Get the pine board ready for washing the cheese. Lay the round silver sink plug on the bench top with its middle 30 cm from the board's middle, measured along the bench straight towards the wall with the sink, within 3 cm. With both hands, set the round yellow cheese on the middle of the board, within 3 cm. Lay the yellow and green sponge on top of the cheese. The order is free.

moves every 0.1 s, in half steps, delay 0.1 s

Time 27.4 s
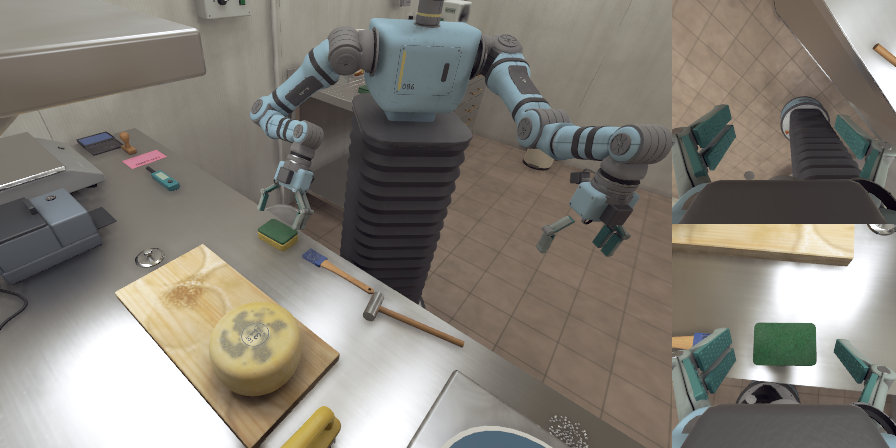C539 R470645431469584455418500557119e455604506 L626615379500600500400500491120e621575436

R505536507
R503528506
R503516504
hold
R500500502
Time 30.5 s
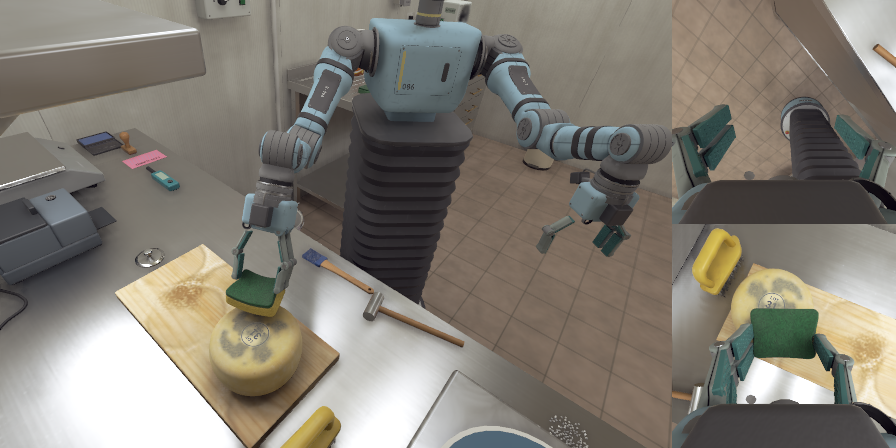C539 R472621356486585450404501528076e486595440 L626615379500600500400500491120e621576436

R505526430494492503500
R505530462493494503500
R502528487
R500518498
hold
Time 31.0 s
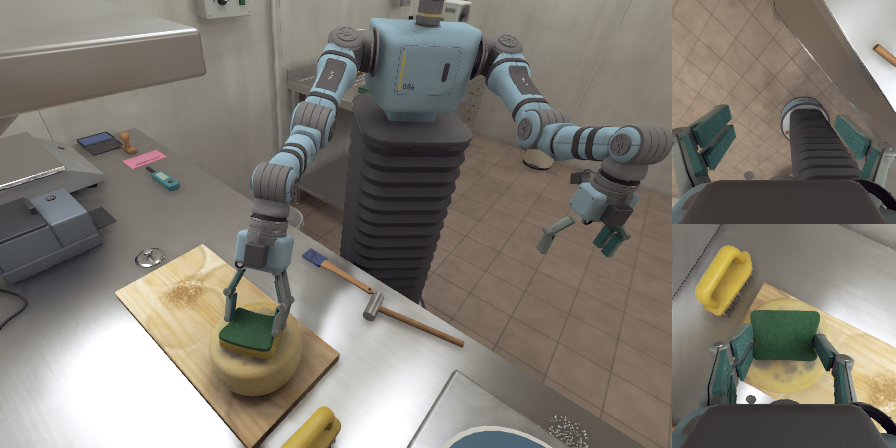C539 R473628340488584448403500522076e492578430 L626615379500600500400500491120e621576436

R500504500500500500500
hold
hold
R500504500500500500540
hold
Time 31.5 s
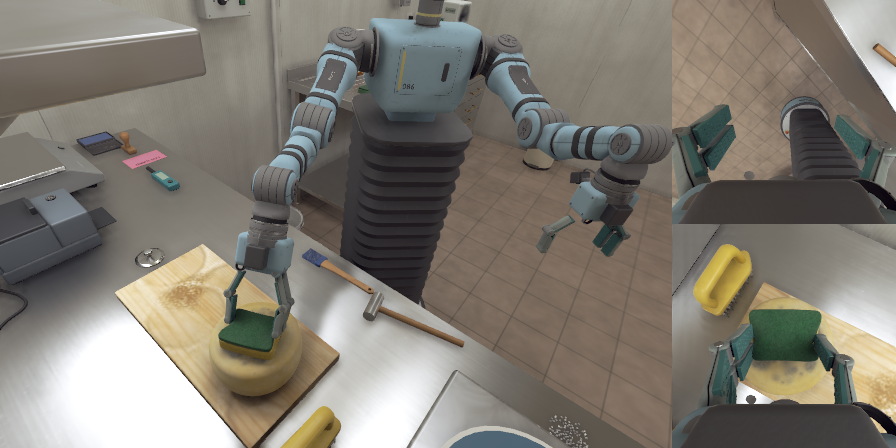C539 R473628340488584447402500522076e492578430 L626615379500600500400500491120e621575436

hold
hold
hold
R500498500
hold
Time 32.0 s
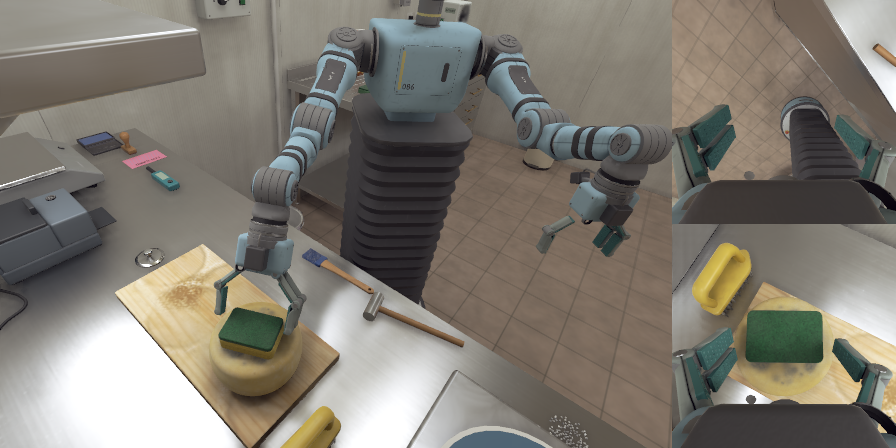C539 R473629340488584447402500522117e492578430 L626615379500600500400500491120e621575436

hold
R500498500
R500486500
R500472502
R500456502
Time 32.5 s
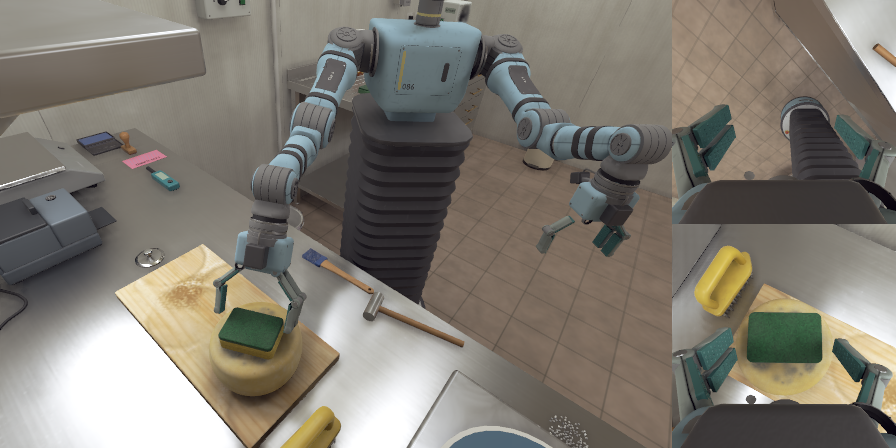C539 R473627340488584447402500522117e492578430 L626615379500600500400500491120e621575436

R500452502
R500464500
hold
hold
hold
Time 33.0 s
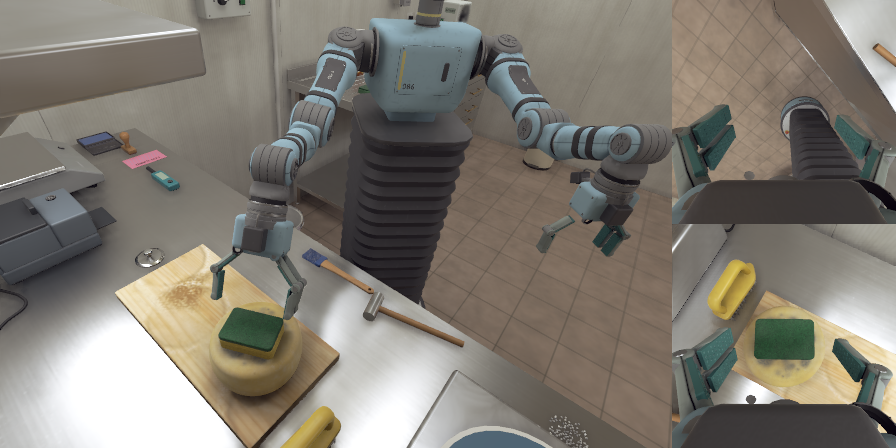C539 R473619341488584447402500522116e492577430 L626615379500600500400500491120e621575436

R504484509504496499460
R513474524508488499460
R528488552512472500460
R541512578516458501460
R550532592519450504466
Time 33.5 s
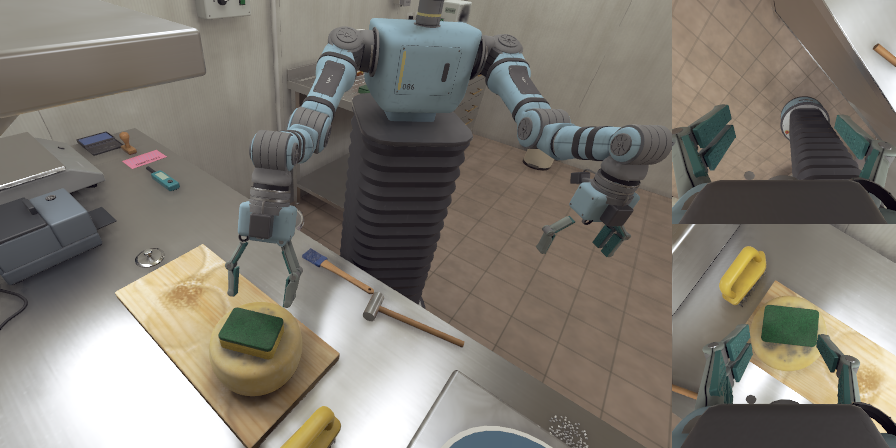C539 R477616348495587451400499508073e490582432 L626615379500600500400500491120e621575436

R550544592517450505500
R552550590515452503500
R552552590515452503500
R552552594517450503500
R552550592517450503500
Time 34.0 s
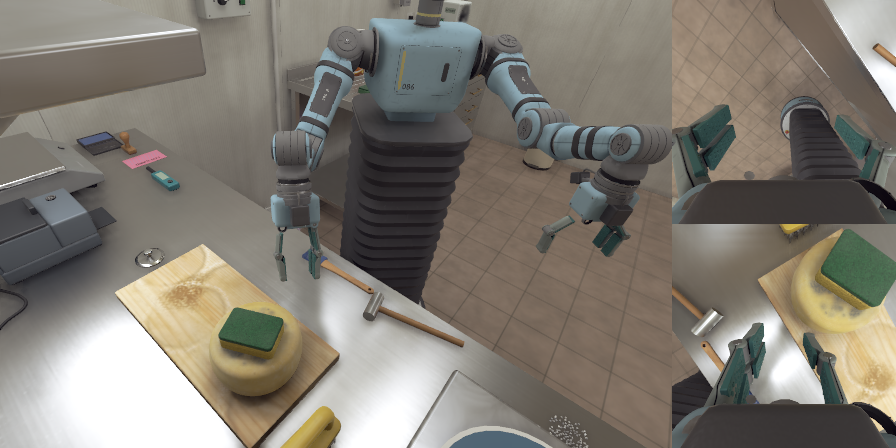C539 R489626369507592461405495469050e486601445 L626615379500600500400500491120e621575436

R552550594517450503500
R550552594516452501500
R547552589515454501500
R542548580510458500500
R532538563508468499500
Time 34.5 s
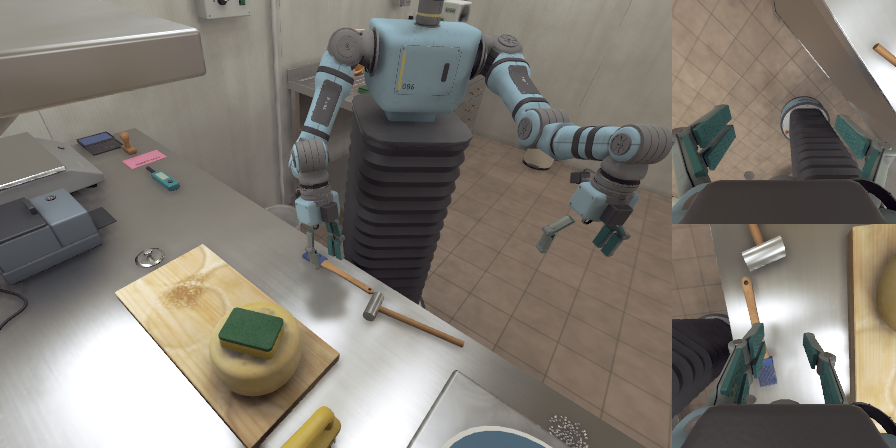C539 R503640395517596478429497430050e487613458 L626615379500600500400500491120e621575436

R523528547506478499500
R513514524504488499500
hold
hold
hold
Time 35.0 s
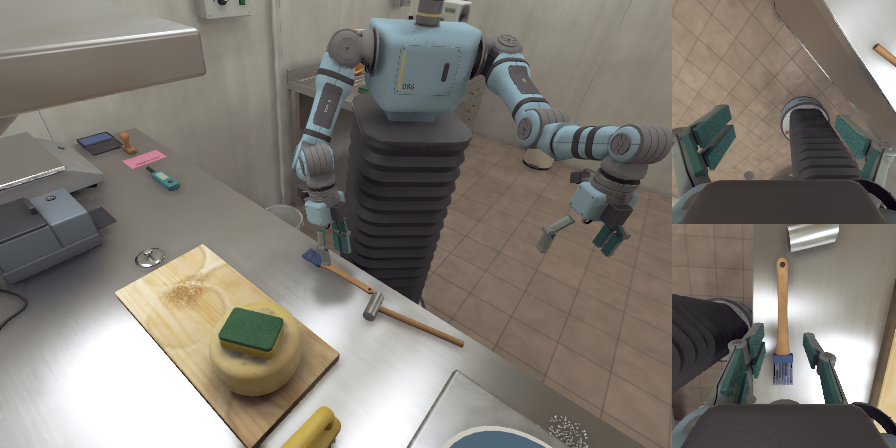C539 R507645403520597484439499421050e489618465 L626615379500600500400500491120e621575436

R500520502502498500500
R501540504
R503548504500498500500
R502540502500496500500
R500524502500498500500
